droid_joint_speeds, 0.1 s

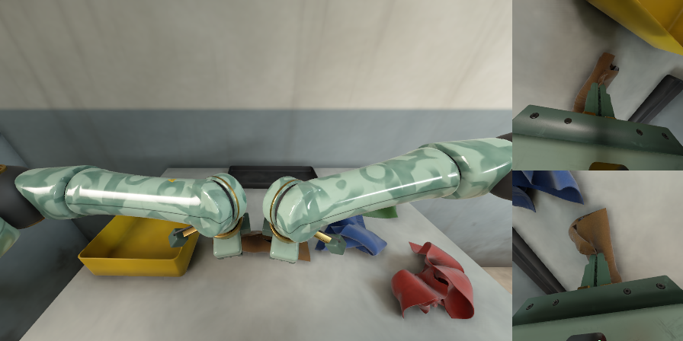R joints 121 23 -104 122 103 -97 53, 491 -61 881, 41 -3 -91, -89 20 -40, 2. L joints 109 25 -93 121 102 -107 48, 498 55 882, 41 -3 -91, 91 14 40, 2. Torso joints 190. Base. Head 0 32. Camera 226 0 1244, 85 0 -52, 0 -100 0

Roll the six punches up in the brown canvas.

[0.05, -0.06, -0.03, 0.07, 0.03, -0.04, 0.13, 1.00, 0.02, 0.00, -0.05, 0.13, -0.06, -0.02, 0.15, 0.97, 0.000, 0.000, 0.000, 0.00, 0.00, 0.00]
